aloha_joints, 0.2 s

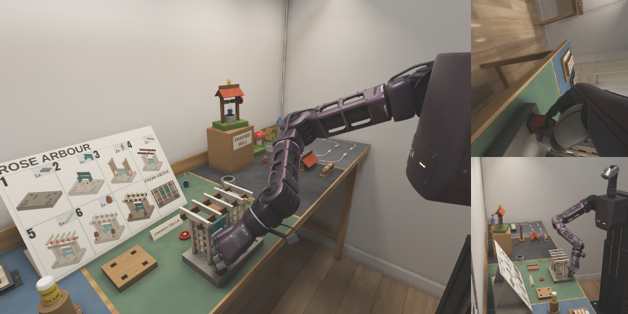R joints 69 13 -107 102 12 -58 36, 470 108 46, 54 -17 -82, 32 95 2, 7, tips 13 26 104, 13 53 105, 5 38 53, -8 34 48, -17 32 45. Torso joints 742. Base. Camera 285 479 471, 33 -86 -38, -94 -35 -3
[1.197, 0.232, -1.875, 1.782, 0.205, -1.005, 0.621, 0.08, 0.013, 0.026, 0.104, 0.013, 0.053, 0.105, 0.005, 0.038, 0.053, -0.008, 0.034, 0.048, -0.017, 0.032, 0.045, 0.742, 0.000, 0.000, 0.000]

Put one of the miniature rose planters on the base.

[1.183, 0.229, -1.878, 1.768, 0.191, -0.997, 0.623, 0.00, 0.015, 0.043, 0.098, 0.016, 0.037, 0.099, 0.005, 0.038, 0.053, -0.008, 0.035, 0.048, -0.017, 0.032, 0.045, 0.742, 0.000, 0.000, 0.000]
